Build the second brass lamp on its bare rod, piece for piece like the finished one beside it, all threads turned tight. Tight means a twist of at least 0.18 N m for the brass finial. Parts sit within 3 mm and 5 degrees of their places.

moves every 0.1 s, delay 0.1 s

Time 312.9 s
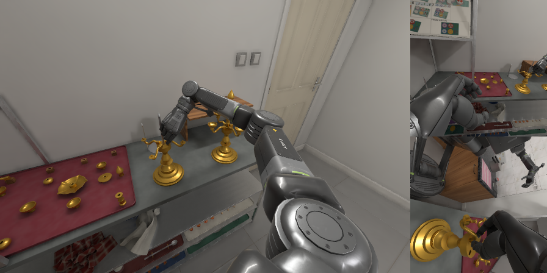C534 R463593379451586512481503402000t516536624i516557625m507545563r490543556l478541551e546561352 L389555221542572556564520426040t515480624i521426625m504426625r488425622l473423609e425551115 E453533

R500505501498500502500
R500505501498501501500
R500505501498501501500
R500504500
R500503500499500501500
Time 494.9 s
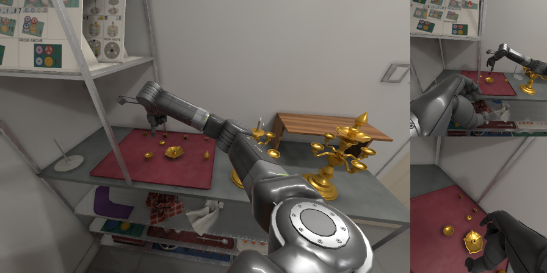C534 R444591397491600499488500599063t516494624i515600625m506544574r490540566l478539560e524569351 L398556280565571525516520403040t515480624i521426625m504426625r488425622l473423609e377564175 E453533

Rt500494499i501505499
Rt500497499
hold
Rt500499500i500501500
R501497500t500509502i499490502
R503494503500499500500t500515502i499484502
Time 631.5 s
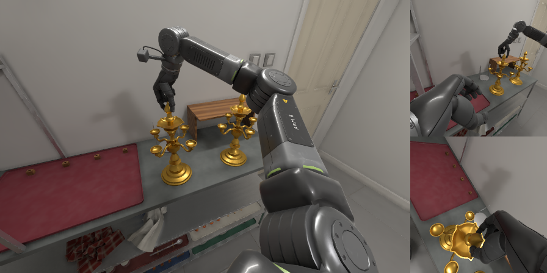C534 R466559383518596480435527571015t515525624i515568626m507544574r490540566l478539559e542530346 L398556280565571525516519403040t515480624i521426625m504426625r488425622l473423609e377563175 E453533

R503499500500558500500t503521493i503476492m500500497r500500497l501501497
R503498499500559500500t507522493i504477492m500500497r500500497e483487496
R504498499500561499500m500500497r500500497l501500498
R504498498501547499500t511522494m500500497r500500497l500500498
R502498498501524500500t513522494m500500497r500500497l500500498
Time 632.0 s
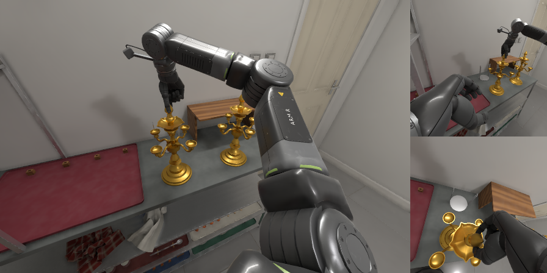C534 R467559383492596475529526592012t507527623i518565625m507544569r490540562l479540556e535525345 L398556280565571525516519403040t515480624i521426625m504426625r488425622l473423609e377563175 E453533

hold
Rt515522494m500500497r500501497l500501498
hold
Rt516522494i501479493m500500497l500501498
Rt512516496i501484495
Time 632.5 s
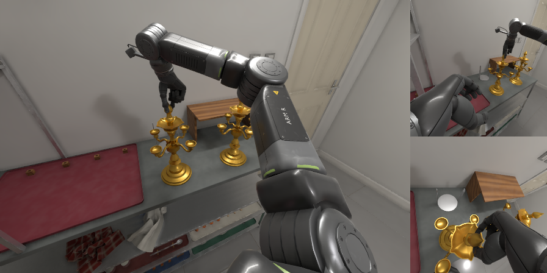C534 R467559383489597477539526588012t508527623i518565625m507544565r490541558l479541553e534525345 L398556280565571525516519403040t515480624i521426625m504426625r488425622l473423609e377563175 E453533

Rt504505499i500494499m500500501l500499500
Rt500499500i500501500r500500501l500499501
Rt500499500i500501500l500500501
Rt501498500i500501500
R501499498t501498500i500501500
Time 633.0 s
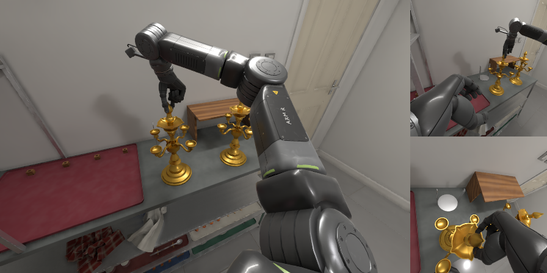C534 R466559383489597477539526588015t507526623i518568626m507544565r490541558l478541553e534525345 L398556280565571525516519403040t515480624i521426625m504426625r488425622l473423609e377563175 E453533

Rt502493500i500505500m500500502r500500501l500500501
Rt504493501i499508500m500499505r500500503l500500502
Rt505495501i498507500m499500506r500500504l500500503
Ri498503500m499500506r500500504l501499504
R501498500t503500500r500501503l501498503
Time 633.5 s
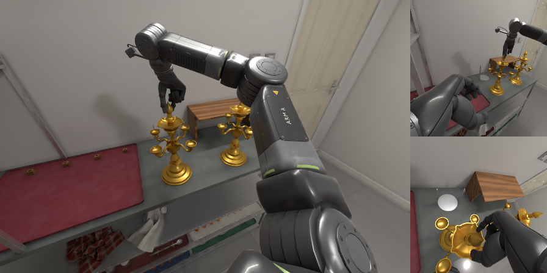C534 R467559383489597477540526588026t512518624i516576626m506543570r490540562l478541555e534525345 L398556280565571525516519403040t515480624i521426625m504426625r488425622l473423609e377563175 E453533

R501493500i499499500m500500503r500500502l501499503
R501486499r500500502
R501476498t501500500e492488495
R502470498500499500500r500500501l500500501e494481490
R507474495500497501500e504482491
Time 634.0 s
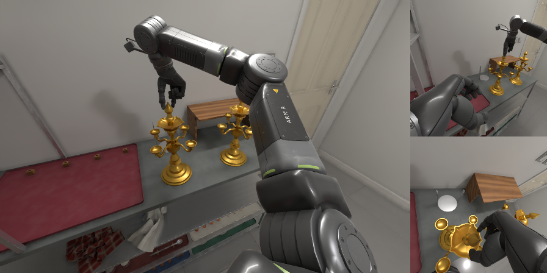C534 R467552383489597476539526588026t515518624i515576626m506543574r490541565l479539559e532520342 L398556280565571525516519403040t515480624i521426625m504426625r488425622l473423609e377563175 E453533

R513480491501493502500e517490495
R522488487502489503500e533500499
R529494484503485504500e543508501
R533498482503483505500e548514500
R533501480503482505500
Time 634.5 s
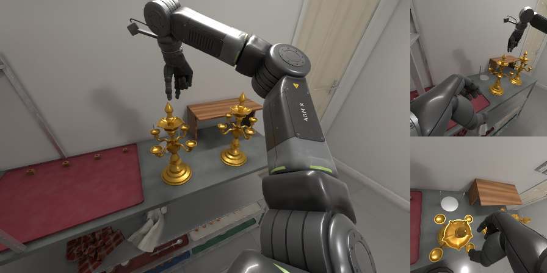C534 R476545377489597478521524595026t515518624i515576626m506543574r490541566l479539560e550521341 L398556280565571525516520403040t515480624i521426625m504426625r488425622l473423609e377563175 E453533

R532504480503482505500
R532506480503482505500
R532508481503482504500
R531509481503483504500
R529508482502484504500
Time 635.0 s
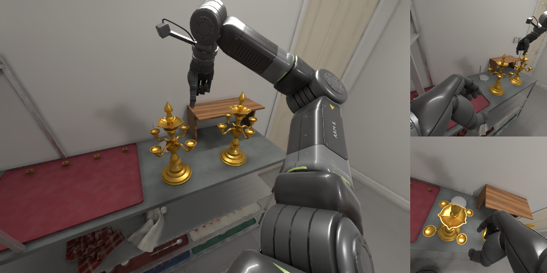C534 R493548367487597480487518597026t515518624i515576626m506543574r490541566l479539560e573536339 L398556280565571525516520403040t515480624i521426625m504426625r488425622l473423609e377563176 E453533

R525507485502486504500
R517504489501490503500
R510502493500494501500
hold
hold
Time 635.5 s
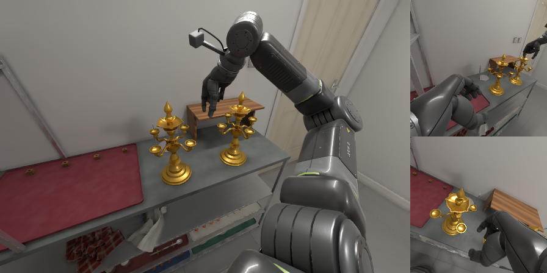C534 R503551361486597480468514594026t515518624i515576626m506543574r490541566l479539560e581545336 L398555280565571525516520403040t515480624i521426625m504426625r488425622l473423609e376563176 E453533

R499499499500500500500
hold
hold
hold
hold
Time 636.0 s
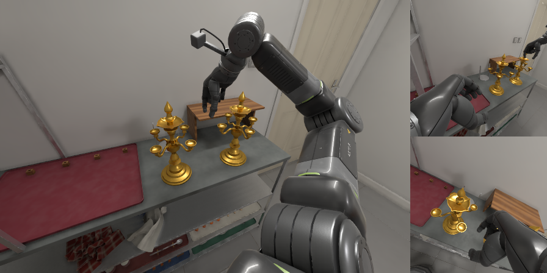C534 R503551361486597480468514594026t515518624i515576626m506543574r490541566l479539560e582545336 L398556280565571525516520403040t515480624i521426625m504426625r488425622l473423609e377563176 E453533

hold
hold
hold
hold
hold
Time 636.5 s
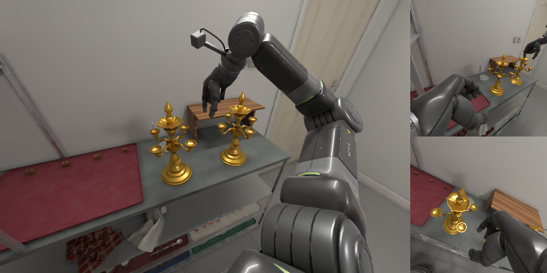C534 R503551361486597480468514594026t515518624i515576626m506543574r490541566l479539560e582545336 L398556280565571525516520403040t515480624i521426625m504426625r488425622l473423609e377563176 E453533

done
